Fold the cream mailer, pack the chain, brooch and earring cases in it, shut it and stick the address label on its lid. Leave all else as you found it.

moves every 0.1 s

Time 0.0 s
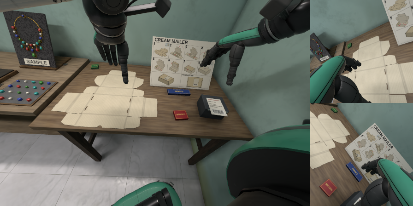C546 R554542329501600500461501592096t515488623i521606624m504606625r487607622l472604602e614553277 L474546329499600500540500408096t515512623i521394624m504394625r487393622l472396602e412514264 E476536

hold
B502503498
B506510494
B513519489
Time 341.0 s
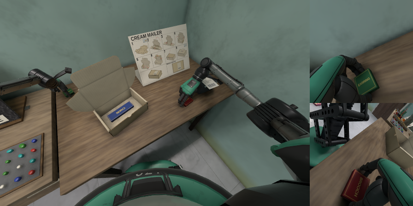C554 R548627346500600500422500437073t515504625i524599627m506586625r490540566l479539559e590570287 L359626361500600501572500431051t515486624i524419626m507421626r490460566l478461560e385542266 E493549

Rt500515500i500496501m500494499 Li500504500
Rt500512500m500493499r500500497l501500497 Li500505500
R500499500t500512500i500499500m500490499r500500497 L500499500i500505500m499500500
R500494500r500500497l500500498 L500494500t500499500i500501500m499501500
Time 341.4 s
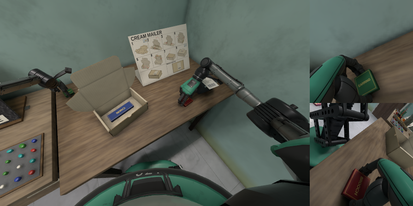C554 R548627346500600500422500437067t516508625i523592628m506587625r490540562l479539556e590570287 L359626361500600500572500431051t515488624i524423626m506421626r490460566l478461560e385542266 E493549

R500486500r500500497l500500498 L500487500t500492499i500502499m500504499r500500499l501500499
R500475500m500489499r500500497l500500498 L500475500t501486499i499505499m500506499r500500497l501500497e495487495
R500469499499500501500 L500468499t501484498i499507499m500507498e493485493
R500477499t499512499i500504499r500501498l500501498 L500477499t501486498i499508499r500500497l501500497e495489495
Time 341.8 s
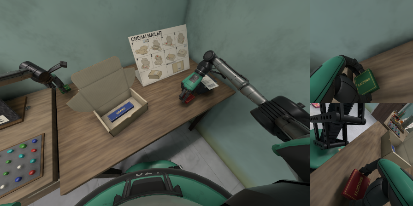C554 R548618347500600500422500437067t516507625i523591628m506587625r490540559l479540554e592568287 L359617361500600501572501431047t515485624i523423625m506422625r490460564l479461557e382538264 E493549

L500493499t501486498i499509499m500508498r500500497l501499497
Lr500500497
R500500501r500501499l500501499 Lt501485498r500500497l500500498
R496499499 L501496499500501500500r500499497l500500498
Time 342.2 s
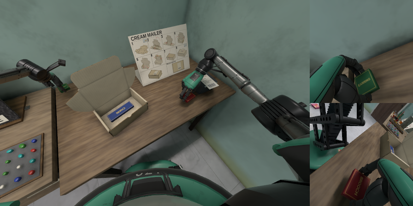C554 R548616346499600499422499437067t515507625i523591628m506587625r490541557l478541552e592567287 L359615360500600501572500431047t515485624i523423626m506423625r490460560l479460554e382537263 E493549

R478496494 L504482496500504500500
R458492488t499511500r499501499 L508469491500507500500
R449489486 L515473482500514500500i500508499r500499498l500499499
R447486486e485503507 L522486475500520500500
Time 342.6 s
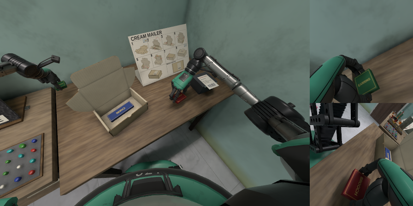C554 R531613342500600499422499437067t515507625i523591628m506587625r490542556l478541551e588570289 L364606355500600501561501420047t515485624i524423626m507423625r490459557l479460552e377533255 E493549

R448483486500499500500t499512499i500502499r500501499 L526493472500523500500
R450482486 L527495471499523500500r499499499l500499499
R450482486500498500500 L527495471499523499500
R450483487 L527495472500524499500
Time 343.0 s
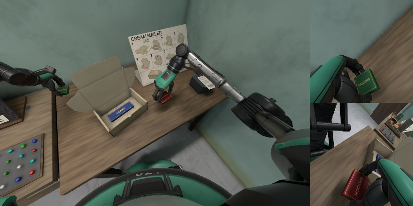C554 R509605336501600499424500435066t515507624i523590628m506587625r490543556l478541551e580570293 L375603343499600501531501405047t515485624i524423626m507423625r490458556l478459551e372533240 E493549

R449486486500498501500 L527495471500524499500
R448490485500497501500 L526495471500524499500
R447496485500497501500 L526495472500523500500
R447501486500497501500 L525495474499522500500
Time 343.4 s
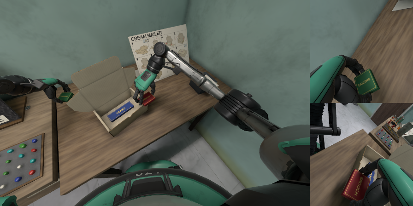C554 R487602330500600499426499432066t515507624i523590628m506587625r490543556l478541551e566571297 L387601331499600501497501400047t515485624i524423626m507423625r490458556l478458551e371533228 E493549

R449509486500497500500 L516497483499514499500
R455517487500497500500
R471528491 L501501499500501499500
R488537496
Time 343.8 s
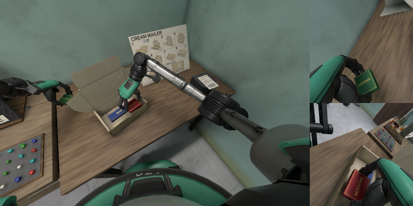C554 R471611325501600499429500430066t515507624i523590628m506587625r490543556l478541551e552572297 L390601328500600501488501401047t515485624i524423626m507423625r490458556l478458551e371533224 E493549

R498538499
R501533500
R500526500
R499519501
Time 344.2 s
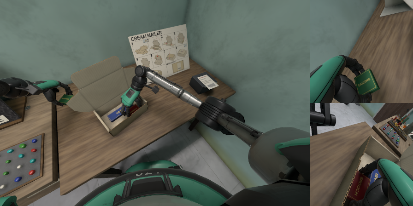C554 R470625325500600499429499430066t515507624i523590628m506587625r490543556l478541551e550576295 L389601328500600501488501401047t515485624i524423626m507423625r490458556l478458551e370533224 E493549

R499510501
hold
hold
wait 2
R500500500t499510500m500492499
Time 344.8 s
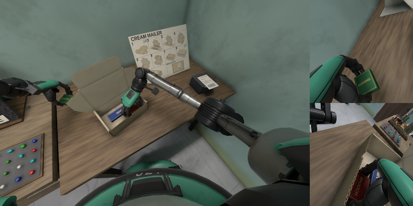C554 R470626326500600499429499430066t515507624i523590628m506587625r490543556l478541551e549577294 L389601328500600501488501401047t515485624i524423626m507423625r490458556l478458551e370533224 E493549

R500501500t500503500i500501500m500497500
Rt500499500m500501500
R499500499t500499500i500502500m500501500
Rt500499500m500502500
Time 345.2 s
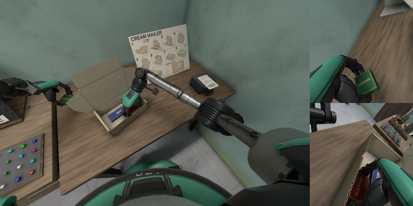C554 R470627326500600499429499430070t515505624i523591628m506588625r490543556l478541551e549577294 L389601328500600501488501401047t515485624i524423626m507423625r490458556l478458551e370533224 E493549

R499498499t500498500m500502500
R499487499t500494500i500504499m500506500r500499501l500499501e504495504
R500473499t500491500i501509498m500508500r500497503l500499504
R501459498t500494500i501512497r500498506l500499503
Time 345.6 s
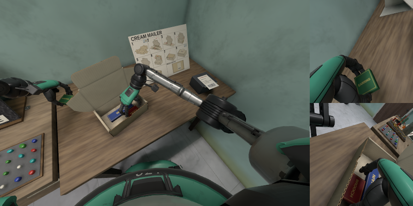C554 R470621325500600500429500430080t515499624i523593628m506594625r490541557l478541553e551575295 L390601328500600501488501401047t515485624i524423626m507423625r490458556l478458551e371533224 E493549

R502452499499502500500i501511497l501499506
R510457506495511502500r500500503l501499504
R518467513491521504500i500502499r500500502l501499504
R523479518488526504500i500500499r500500502 Lt502485498m499507499r500499499
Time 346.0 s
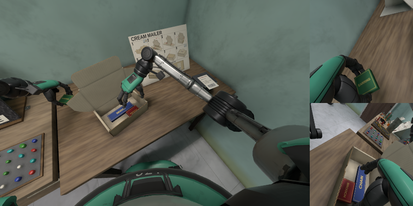C554 R473603327496600494419493442088t515496624i524602626m506597625r490540563l479539558e557573297 L390601328500600501488501401047t515485624i524423626m507423625r490458556l478458551e371533224 E493549

R524486519487528504500i500499500r500500502
R524490519487529505500i500500499r500500502
R523491519487528505500i501503498r500500502
R523491519487528504500i501501498
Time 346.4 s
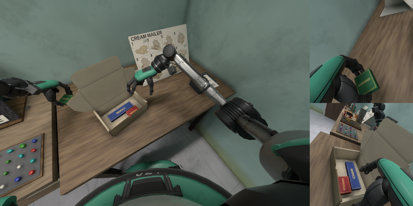C554 R483598335484596479404480483085t515496624i523596627m506597625r490540565l479539560e568576293 L389601328500600501488501401047t516485624i524423626m506423625r490457556l478458551e370533224 E493549

R524490519488528504500
R524491518488528505500e527505485
R524491517488528505500
R524491517488528505500
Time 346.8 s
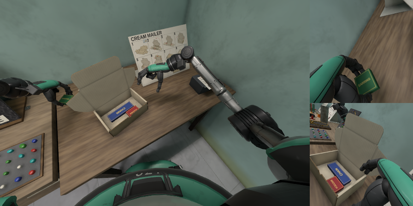C554 R493593343464589472409474533086t515496624i524597625m506597625r490540566l479539560e579579287 L389601328500600501488501401047t516485624i524423626m506423625r490457556l478458551e370533224 E493549

R524491517488528504500
R523491517488528504500
R523491517488528505500
R523490516487528505500
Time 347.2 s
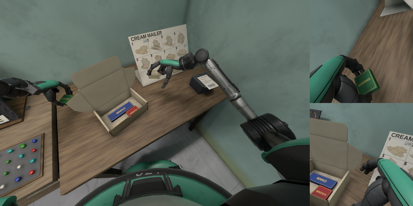C554 R503589351447581475433479571086t515496624i524597625m506597625r490540566l479539560e588580280 L390601328500600501488501401047t516485624i524423626m506423625r490457556l478458551e370533224 E493549

R524490516487528505500
R523490516488528504500
R523491516488528504500
R522491516488528505500
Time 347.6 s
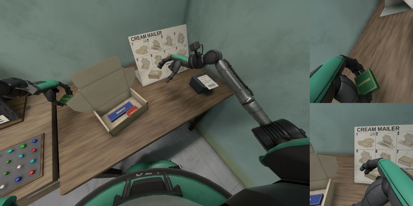C554 R512585359434574486470491595086t515496624i524597625m506597625r490540566l479539560e594579274 L389601328500600501488501401047t516485624i524423626m506423625r490457556l478458551e370533224 E493549

R521491514489527505500
R513494509493517503500
R504497503497506501500 Lt500485498
hold
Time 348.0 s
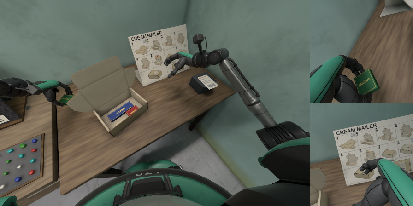C554 R517583362429570494491499600086t515496624i524597625m506597625r490540566l479539560e596579273 L389601328500600501488501401047t516485624i524423626m506423625r490457556l478458551e370533224 E493549

hold
R500500500
B500495507
B500488520
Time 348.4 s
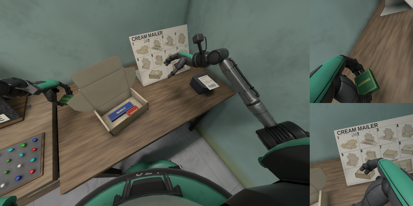C554 R517583362429570494490499600086t515496624i524597625m506597625r490540566l479539560e597579272 L390601328500600501488501401047t515485624i524423626m506423625r490457556l478458551e371533225 E493549

B500479535
B500471547
B500464558
B501459566
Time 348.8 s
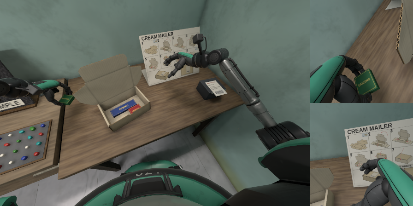C554 R517583362429570494490499600086t515496624i524597625m506597625r490540566l479539560e595579270 L390601328500600501488501401047t515485624i524423626m506423625r490457556l478458551e368533227 E493549

B501456572
B501455574
B501455573
B501457570
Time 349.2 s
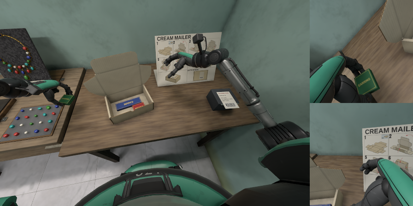C554 R517583362429570494490499600086t515496624i524597625m506597625r490540566l479539560e596579273 L389601328500600501488501401047t515485624i524423626m506423625r490457556l478458551e370533224 E493549

B501462563
B501467553
B500474542
B500483529
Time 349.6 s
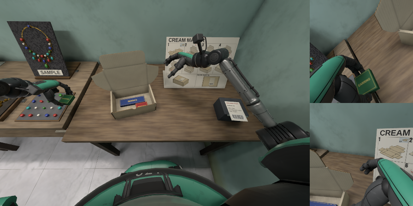C554 R516583362429570494490499600086t515496624i524597625m506597625r490540566l479539560e596579272 L389601328500600501488501401047t515485624i524423626m506423625r490457556l478458551e370533224 E493549

B500492513
hold
hold
hold
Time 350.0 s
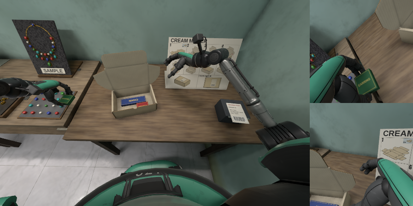C554 R517583362429570494490499600086t515496624i524597625m506597625r490540566l479539560e597579273 L390601328500600501488501401047t515485624i524423626m506423625r490457556l478458551e371533224 E493549

hold
hold
R500494500e498497499 L500494500e500496499
R500485499e496490498 L500486500e500489499
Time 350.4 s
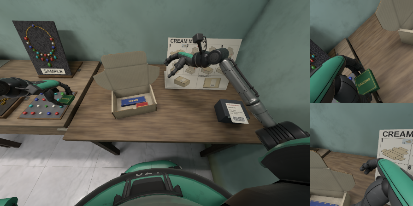C554 R517583362429570494490499600086t515496624i524597625m506597625r490540566l479539560e596579273 L389601328500600501488501401047t515485624i524423626m506423625r490457556l478458551e370533224 E493549

R500478499501500500500e495483498 L500479500501500500500e501482498
R500478499e494481497 L500478499e501481499
R500483500e494482497 L500482499500500500500e501483500
R500492501499500500500e494489497 L501492499e501491501
